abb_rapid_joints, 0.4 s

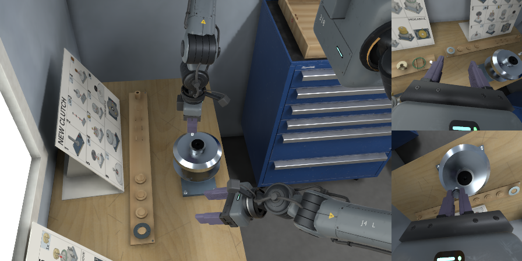R joints 101 2 -126 96 -54 8 -169, 430 -6 191, 0 -1 -100, 16 99 -1, 16. L joints 58 84 -111 128 16 -23 -114, 424 287 214, 75 -33 -57, -41 -91 0, 60. Torso joints 649. Base. Camera 526 782 1073, -9 -65 -75, -99 10 3
T_ROB_R: MoveAbsJ [101.1,2.2,-126.1,95.9,-54.0,7.8,-168.6], vmax, fine, tool0;
T_ROB_R: g_MoveTo 15.9;
T_ROB_L: MoveAbsJ [58.0,84.4,-110.9,128.4,16.5,-23.2,-114.5], vmax, fine, tool0;
T_ROB_L: g_MoveTo 59.9;
Set_torso [649.0];
Set_base [0.0,0.0,0.0];

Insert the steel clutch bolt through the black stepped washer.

T_ROB_R: MoveAbsJ [105.1,-5.4,-131.8,96.2,-45.6,10.5,-172.6], vmax, fine, tool0;
T_ROB_R: g_MoveTo 9.8;
T_ROB_L: MoveAbsJ [58.1,84.6,-110.8,128.5,16.3,-23.2,-114.4], vmax, fine, tool0;
Set_torso [648.0];
